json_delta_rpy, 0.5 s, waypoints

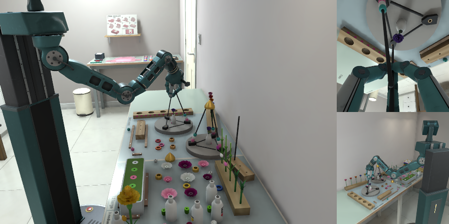R 397 468 187, -27 21 -94, -75 -66 6, 0, tips 0 -8 152, 6 4 152, -8 5 152. Base. Camera 951 -783 620, -39 85 -36, 91 41 -3

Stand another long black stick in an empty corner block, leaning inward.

{"arm": {"position": {"x": -1.9, "y": 1.2, "z": -7.4}, "rotation": {"roll": 0.5, "pitch": 0.0, "yaw": 0.0}, "thumb": {"thumb_x": -1.0, "thumb_y": 9.9, "thumb_z": -5.2}, "index": {"index_x": -13.0, "index_y": -6.0, "index_z": -8.0}, "middle": {"middle_x": 13.3, "middle_y": -10.4, "middle_z": -9.8}}, "base": {"forward": -0.2, "left": 0.0, "turn_left": 0.0}}
